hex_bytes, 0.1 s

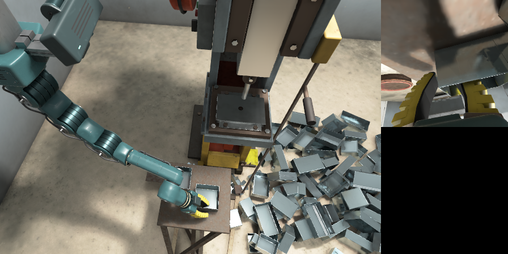R 71 1086 285, 64 77 -7, 10 0 99, 27. Camera 1109, 0 84 55, 100 -1 0

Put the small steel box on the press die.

800800800800800800A6F
